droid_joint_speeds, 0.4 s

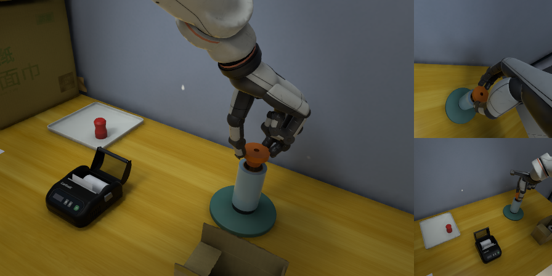R joints -3 15 104 -36 35 34, 699 1 927, 0 1 -100, 94 -35 -1, 45, tips 22 35 176, 33 101 178, 9 102 177, -15 61 80, -32 59 73. Torso joints 426. Camera 260 -281 1262, 61 58 -54, 73 -68 10

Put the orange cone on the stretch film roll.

[0.00, 0.06, 0.05, -0.06, -0.11, 0.13, 0.78, 0.000, 0.000, 0.000, 0.000, 0.000, 0.000, 0.000, 0.000, 0.000, 0.000, 0.000, 0.000, 0.000, 0.000, 0.000, 0.000]
